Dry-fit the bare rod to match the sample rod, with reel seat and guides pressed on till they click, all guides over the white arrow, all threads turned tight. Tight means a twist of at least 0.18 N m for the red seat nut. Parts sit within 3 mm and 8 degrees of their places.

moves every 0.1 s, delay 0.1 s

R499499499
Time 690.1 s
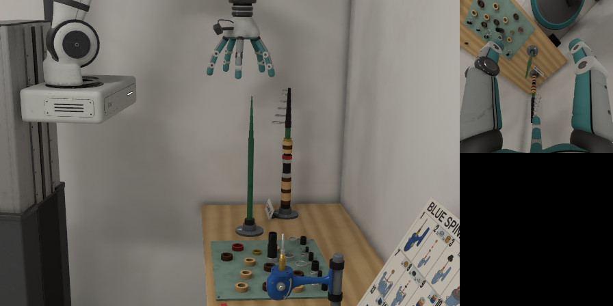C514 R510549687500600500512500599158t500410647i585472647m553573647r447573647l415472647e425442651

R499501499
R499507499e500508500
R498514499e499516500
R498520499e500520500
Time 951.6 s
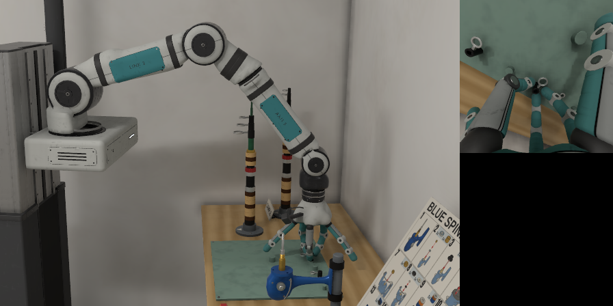C514 R557663630500600500524500597017t500484647i613464629m510513647r490514647l387464629e486526635

R499498500t500502499m499498499r501499499
R499492500t500504497i498500502m497496497r502497497l501500501
R499485499t500506496i494502505m496495496r503496496l503501503
R499479499m497496497r503496498l505502504
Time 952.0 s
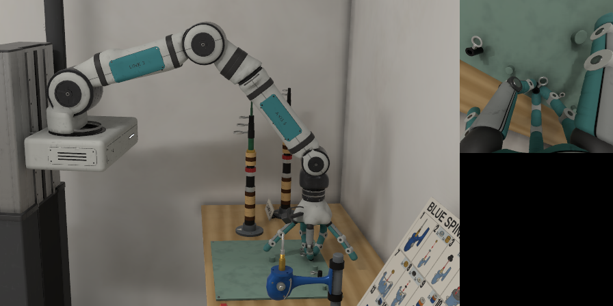C514 R557662630500600500524500597010t500487647i612464630m507510647r492511646l388464629e485525635

R498475500t500505498i494502505l506502505
R497465501i494502505l506502505
R496456503i494502505l505502504
R493450508i494502504l506502504
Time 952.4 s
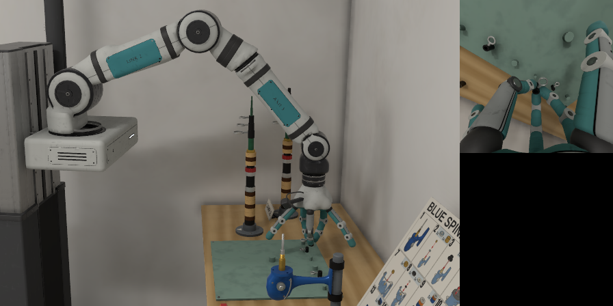C514 R556650631501600500524500597009t500488646i605466636m507510646r492510646l394466634e482517636

R490449512l506502504
R487450516
R485452519i496501502l504501503
R483453521t500505497i495502503l504501503
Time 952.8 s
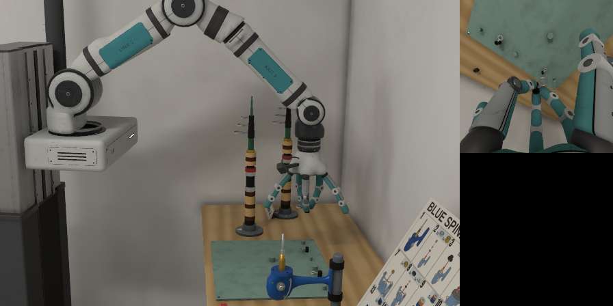C514 R552628636501600500524500597009t500488646i599468640m507510646r492510646l400468639e472502639

R482454523
R482455523i497501502l505501503
R482455523
R482455523
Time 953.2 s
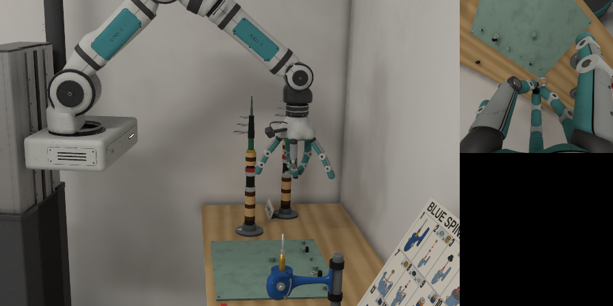C514 R545608646501600500524500597009t500488646i594470643m507510647r492510647l404469642e459489643

R482455523
R481454523501501501500
R482454522
R482455522
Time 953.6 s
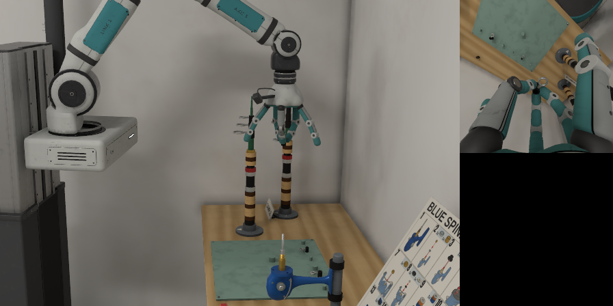C514 R537588657501600500525500597009t500488646i594470643m507510647r492510647l407469643e446480646

R482455523
R481456525
R479459527
R476469531
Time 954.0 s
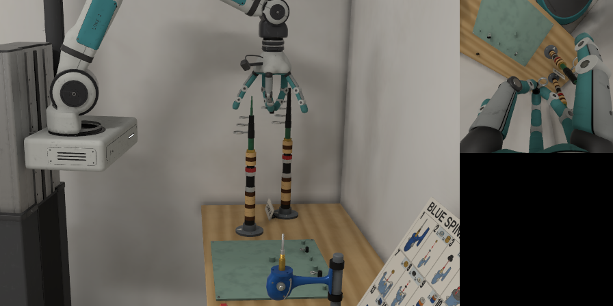C514 R529568668501600500525500597009t500488646i594470643m507510647r492510647l407469643e434474648

R474480533
R478491529m496497498r504497498
R483497522500500500500
R491500511
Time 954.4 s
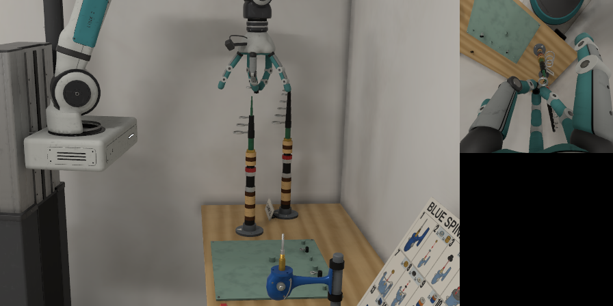C514 R519559682501600500525500597009t500488646i594470643m507510647r492511647l407469643e426472649

hold
hold
hold
Rt500504498m496496497r503496497
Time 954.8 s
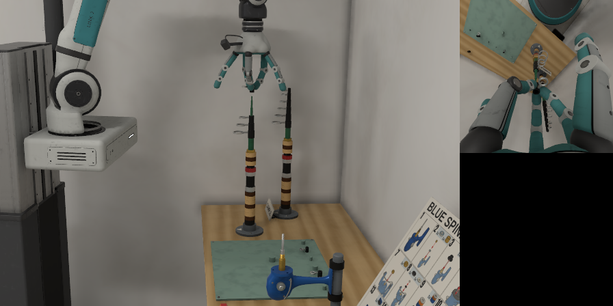C514 R517559685500600500525500597009t500488646i594470643m507510647r493511647l407469643e425472649

R498503499t500510495i502499498m493492494r506491494l498500499
R499511499500501500500t500518489m489486489r510485489
R499519499500502500500t500523484i499500500m486482485r513482485l500501500
R499525498500502500500i497501502l503501501
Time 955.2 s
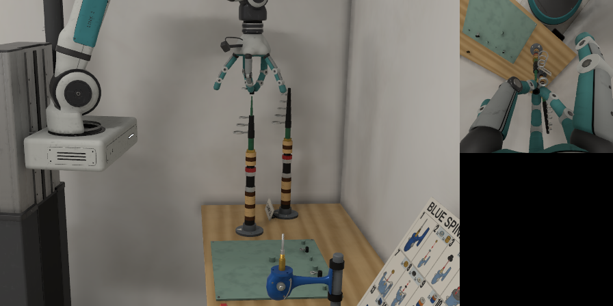C514 R517561685500600500526500597007t500489646i594469642m507510646r492510646l406469643e425472650

R499523498i496501502r514483485l504501502
R499517499501501500500i496501502l503501502
R499512499l502501501
R498513499
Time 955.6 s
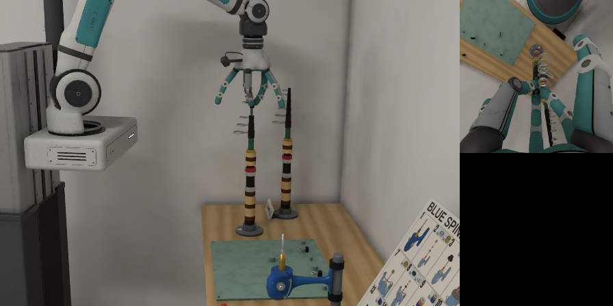C514 R518570685500600500528500596006t500489645i591470644m507509646r493509645l409470644e428473651

R498515499
hold
hold
hold
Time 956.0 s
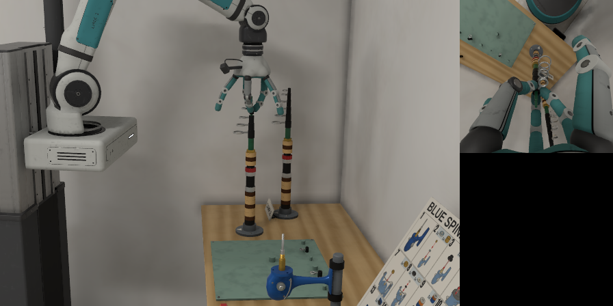C514 R518575685500600500528500596006t500490645i590470645m507509646r492509645l410471645e429473651

hold
hold
hold
R499499500
R499502500500501500500
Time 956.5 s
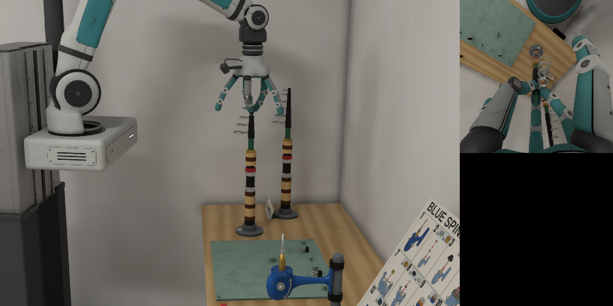C514 R517575685500600500528500596006t500490645i590470645m507509646r492509645l410471645e429473651

R499505500500502500500
R499507500
R499507500
R499508500
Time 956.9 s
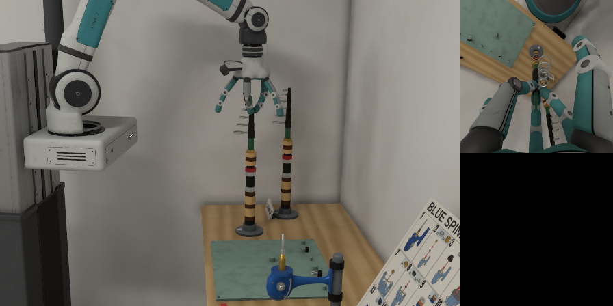C514 R517576685500600500530500595006t500489645i590470645m507509646r492509645l410471645e430473651

R499509499
R499509499
hold
R499504500
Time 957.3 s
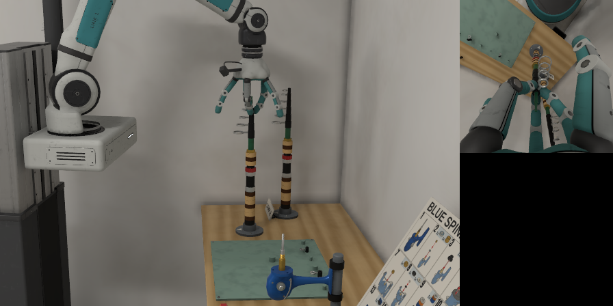C514 R517577685501600501530499595006t500489645i590470645m507508646r492509645l410471645e430473651

R499500500
R499497500
R499495500
hold
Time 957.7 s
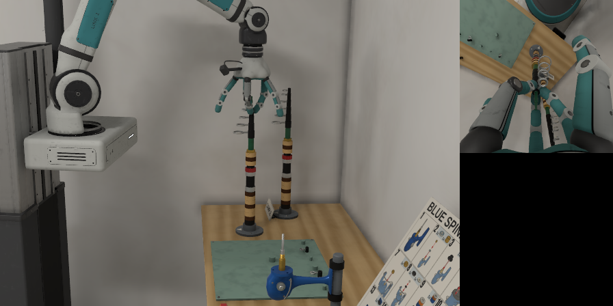C514 R517576685500600500530500595006t500489646i590470645m507509646r492509645l410471645e430473651

hold
Rt500518488m490486489r510487490l501500500
R499497499t500506497m496495497r504495497l501500500
R499498500t500499500m500501500r500501500l499500500
Rl499500500
Rt500500499m500501499r500501499
R499497499t500500499m501501500
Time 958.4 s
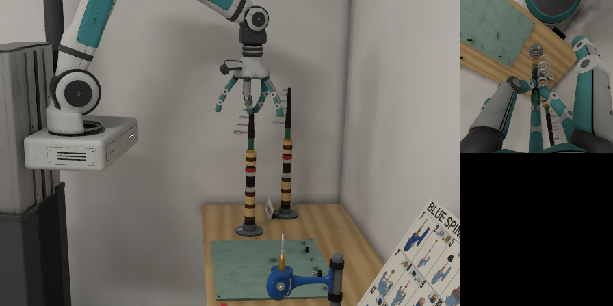C514 R517576685500600500530500595010t500486647i590470645m507510646r491510646l410471645e430473651

R499487499t500498499m502503500r498502500
R499475498t500500499i501500499m501501500r499501500l499500499
R499462496t500496499i504499498m503504500r497504500l496499498
R502456492t500495500i513496492m503505500r497505500l488496493
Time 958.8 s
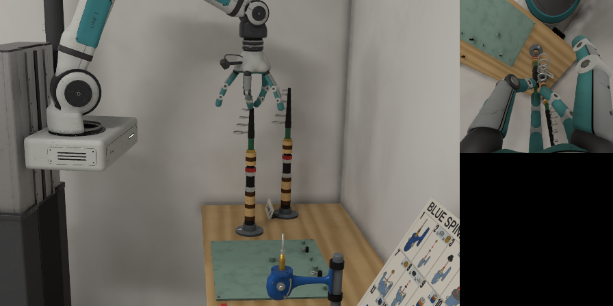C514 R518570685500600500530500595014t500485646i590471644m509511646r490511645l410471645e428472650

R510468476t500495501i516495491r498504501l487495492
R519488459i512496492m502503501r499503501l487495492
R523507453500499500500i510497493l490496493
R521520455l492497493
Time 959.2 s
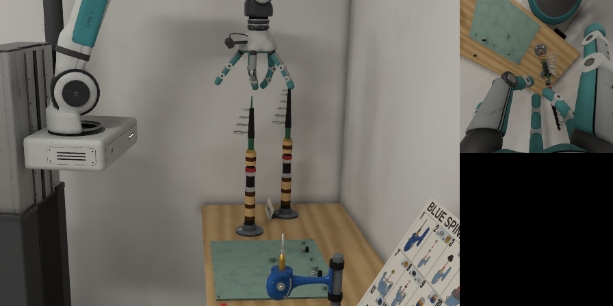C514 R522557675500600501530499595024t500480646i606465635m512516646r488516646l396466637e427472648

R518529459i507498493l495498495
R516536463i504499497l496499496
R516538465499499499500i504499496l496499496
R516538465
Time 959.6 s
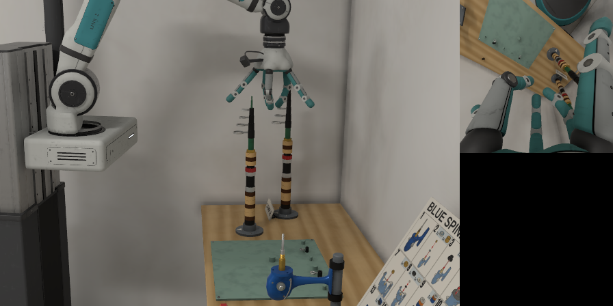C514 R531570657500600501529499596025t500479647i610464632m512517647r488516646l391464633e435475645

R516538465
R516538465500499500500
R515538465
R515539465
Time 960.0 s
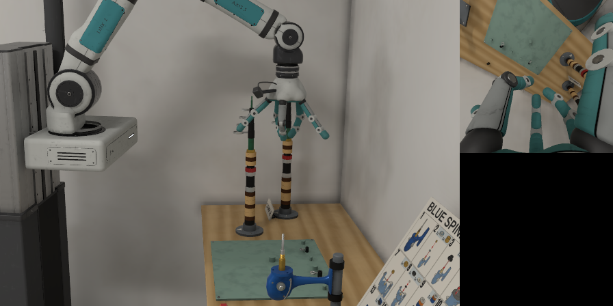C514 R539587641500600501527500596025t500479647i613464629m512517647r488516646l391465632e447480641

R516538465
R516538465499499499500
R516538465
R516538465
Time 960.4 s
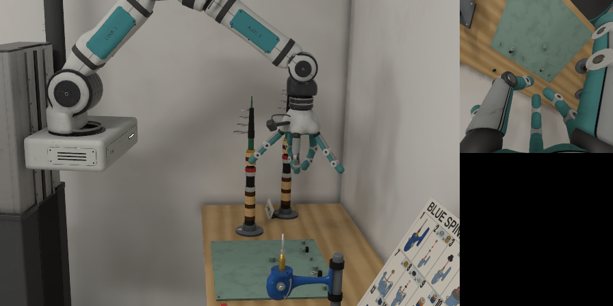C514 R547605626499600500526500596025t500479647i613464629m512517647r488516646l391465633e460489635

R516538465500499499500
R515538465
R514540468
R513542472
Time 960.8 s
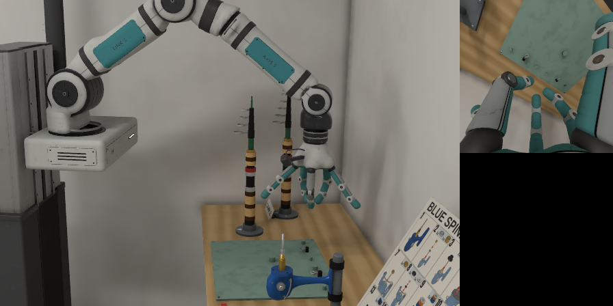C514 R554622611499600501525500597025t500479647i613464629m512517647r488516646l391465633e471502627

R509545480
R505546488
R502539495
R500528499
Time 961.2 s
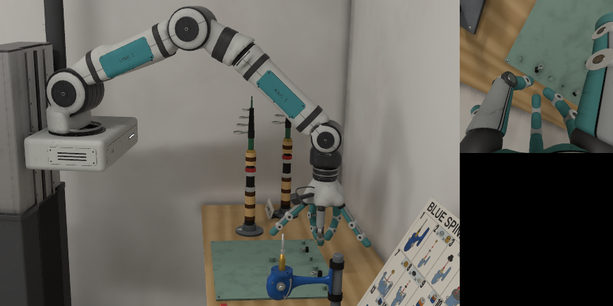C514 R559642601499600501525500597025t500479647i613464629m512517647r488516646l391465633e480518621

R499514500
hold
hold
hold
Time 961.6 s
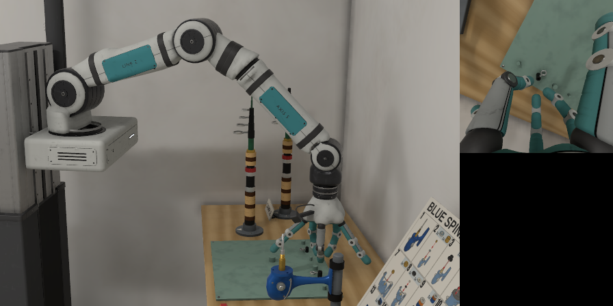C514 R559650601500600500525500597025t500479647i613464629m512517647r488516646l391465633e482523620

R499499500
R499499501
hold
hold
R499499500
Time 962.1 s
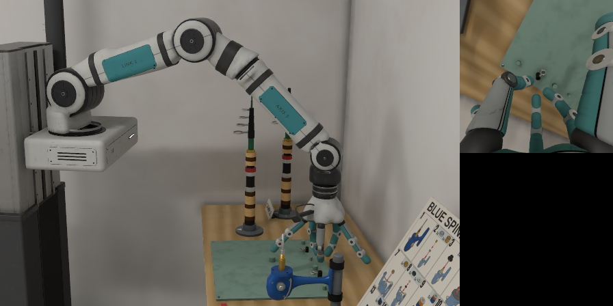C514 R559650601500600500525500597025t500479647i613464629m512517647r488516646l391465633e482523621

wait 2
R499506501500504500500
R498513502500507500500
R498519503500507500500
R498521502500506500500t500502500m499498500r500500501
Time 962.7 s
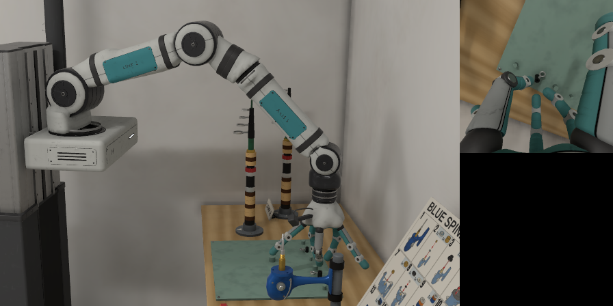C514 R559654602500600500532500595025t500479647i613464629m512517647r488516646l391465633e483525621

R499519501500504500500t500505500m497496500r502497501
R499516500m497496500
R499508500t500505500m497495500r504495500
Rt500505500m496495499r504495499
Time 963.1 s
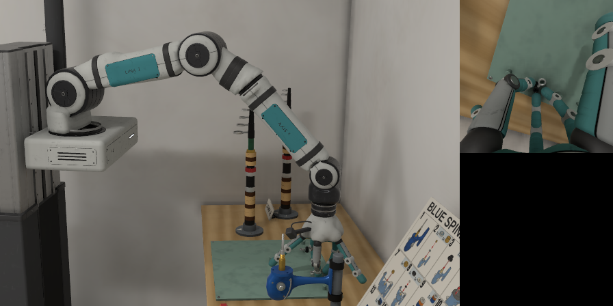C514 R559663602499600500536500593017t500484647i613464629m510513647r489514647l391465633e485531621

R498499500t500505500m496495499r504495499
R499498500t500505500m496495500r504495500
R499492500t500500499m497496500r502497500
R499485500t500503498i499500501m498498498r502498498l497499497
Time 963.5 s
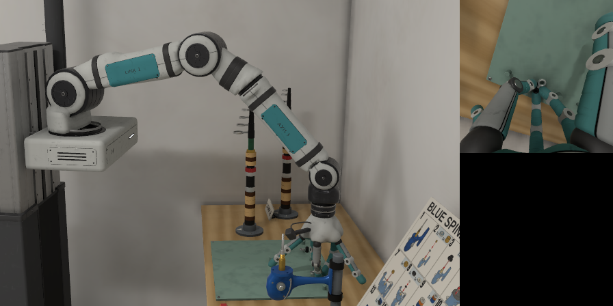C514 R559662602500600500536500593008t500488648i613464629m507509648r493510648l391465633e485531621

R499478500t500507496i495501504m497496496r503496496l500500499
R499474500i494502505m498497496l503501502
R498464502t500507497i494502505m497496497r503496497l504501503
R496454506i494502505r503495497l503501502
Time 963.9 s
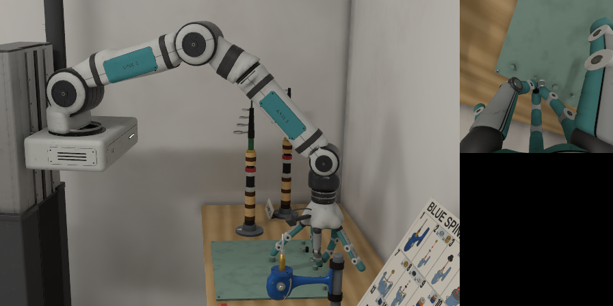C514 R558652603500600500536500593007t500489647i608465633m507509646r493510647l395466636e483525621

R492449513500499500500i494502505
R489450519i494502504l499500499
R486454525500499500500i494502504
R484457530i494502504
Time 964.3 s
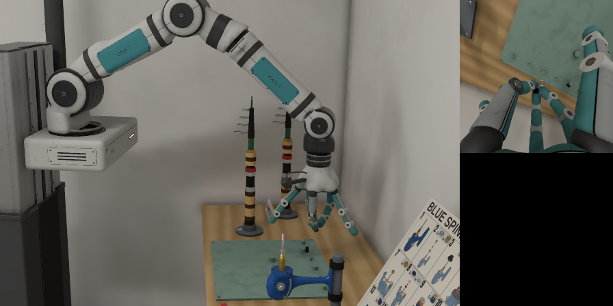C514 R555631609501600500535500594007t500489647i601467638m507509646r493510647l402468641e475509625

R483459532501498501500i494502504
R482460533501498501500
R482460533500498501500
R482459533500498500500
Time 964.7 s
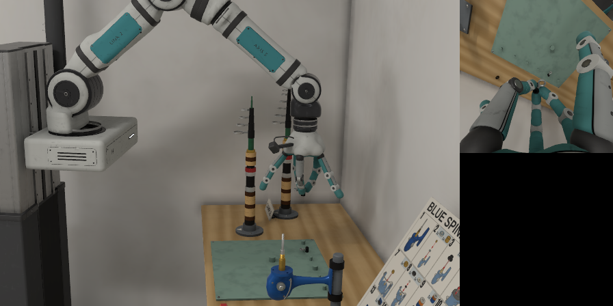C514 R548613624501600500533500594007t500489647i595469642m507509646r493510647l402468641e465494633

R482460533
R482460533501499501500
R482460533501498501500
R482460533500498501500
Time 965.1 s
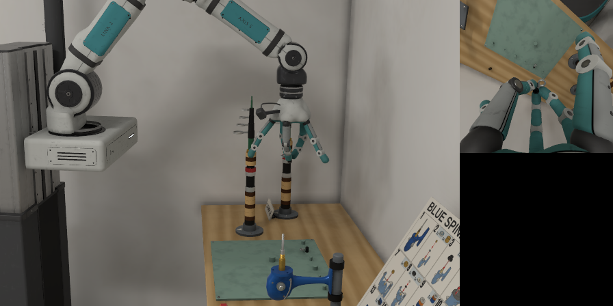C514 R540595639501600500531500595007t500489647i595469643m507509646r493510647l402468641e452483640

R482460533500498501500
R482460533
R482460532501498500500
R482460533
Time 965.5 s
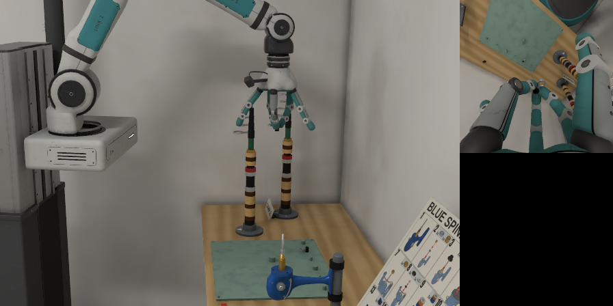C514 R532577655500600499528500596007t500489647i595469643m507509646r493510647l402468641e440476644

R481462534500499501500
R481465536500498501500
R480473539
R479483540
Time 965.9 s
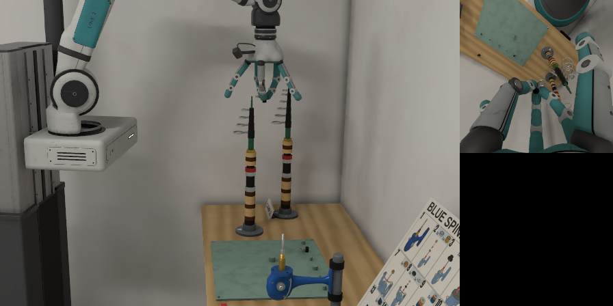C514 R524561671500600499526501597007t500489647i595469643m507509646r493510647l402468641e429473647

R481492534
R486498524
R493500512
hold
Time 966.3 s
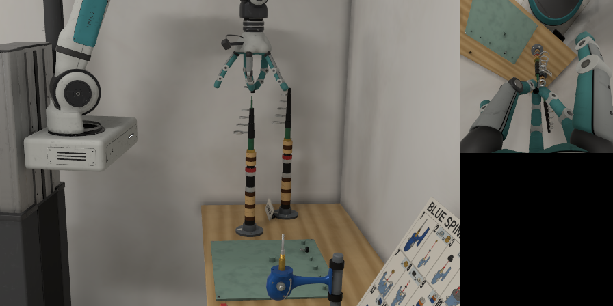C514 R517559685500600499525501597007t500489647i595469643m507509646r493510647l402468641e425472649

R499499499
hold
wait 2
R499499498
hold
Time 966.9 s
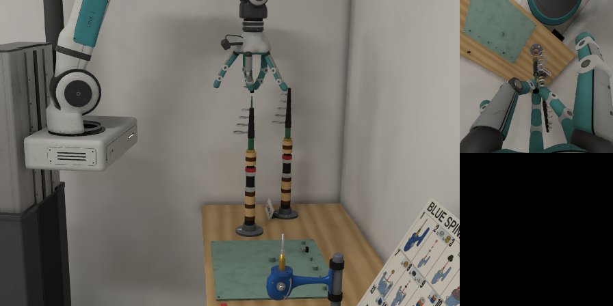C514 R517559685500600500525500597007t500489647i595469643m507509646r493510647l402468641e425472650

hold
Ri499500500m496496497r504496497
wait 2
R498507499t500512493i502499499m493491494r507491494l494498496
R498515499t500520487m489485489r511485489
R499517500t500524483i499500500m486482485r514481485l496499497
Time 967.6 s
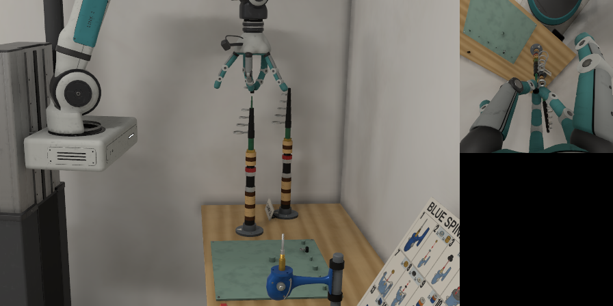C514 R517560685500600500525500597006t500489647i594469643m506509646r493510647l402468641e425472650

R499515500t500524483i497501502l500500499
R499513499i496502502l502500501
R499510499i497501502r513481485
R499505499i497501501
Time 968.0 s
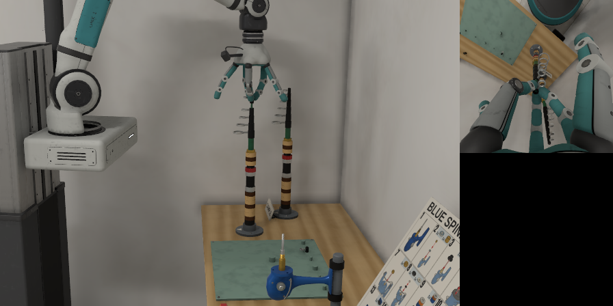C514 R517567685500600500525500597005t500490646i592470643m506508646r494509646l402468641e427472650

R499501499
hold
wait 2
R499500499
R499503499501499500500
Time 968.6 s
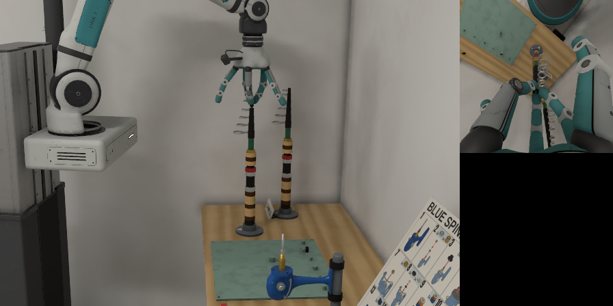C514 R517569685500600500525500597005t500490646i589471645m506508646r494509646l404468642e428472651

R499506499
R499506499
R499508500
R499510500499500500500
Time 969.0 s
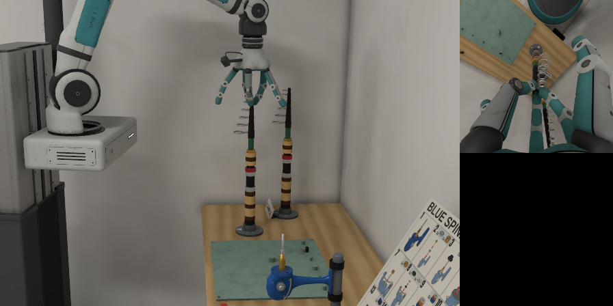C514 R517570685500600501525499597004t500490646i589471645m506508646r494509646l404468642e428472650

R499511499
hold
R499509499
R499505499
R499501499
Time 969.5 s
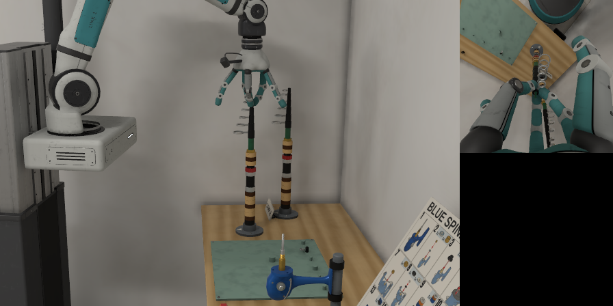C514 R517571685501600500525500597004t500490646i589471645m505507645r494509646l404468642e428473651

R499498499
R499496499
hold
hold
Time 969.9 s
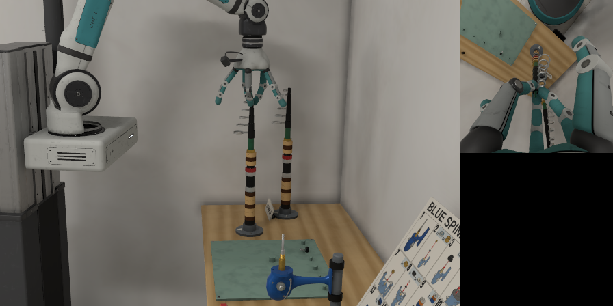C514 R517570685500600500525500597004t500490646i589471645m505508646r494509646l404468642e428473651

Rt500519487m490486489r510486489l497499498
R499498499t500507496m497495497r504495497l499500499
R499499499t500499500m500501500r500501500l499500500
hold
R499500499t500500499m500501499r500501499
R499498499t500500499r499501499
R499489499t500498500i503499499m502503500r498502500l498499499
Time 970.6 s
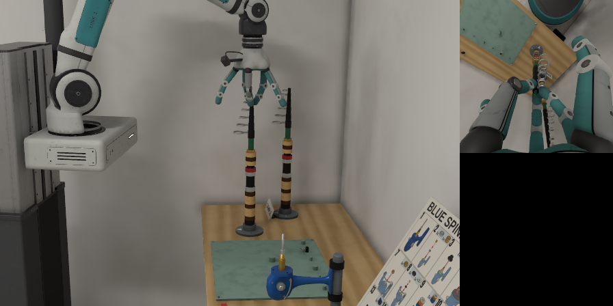C514 R517570685500600500525500597009t500487647i589471645m507509646r493511647l404469642e428472651

R500479498t500499499i504499498m501502500r499501500l497499498
R505470492t500495499i507498496m503504500r497503500l495498497
R512470484500499500500t500494500i512496493m504505500r496504500l494498495
R520490476500498500500i515495490l489497492
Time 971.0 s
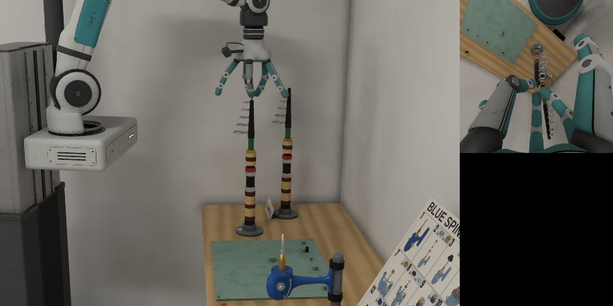C514 R519562684500600500525500597014t500485646i593470643m508512646r492512646l401468641e426472650

R525516471500497500500i513496491m502503501l489497491
R524534473i509497493m501502501
R520542477500498500500i506498495l495498496
R517545480
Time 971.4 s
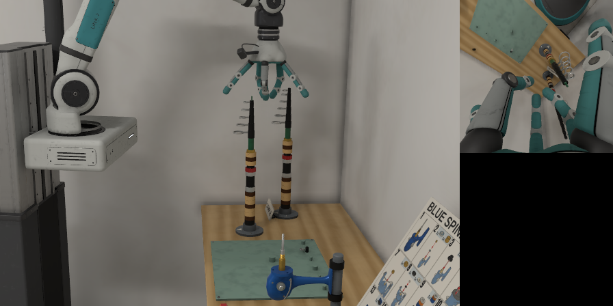C514 R529566673500600500521500598024t500480647i609465632m512516646r488516646l390464632e434474649

R516546480500499499500
R516546479500498499500l499500499
R517545479
R517545480500499499500
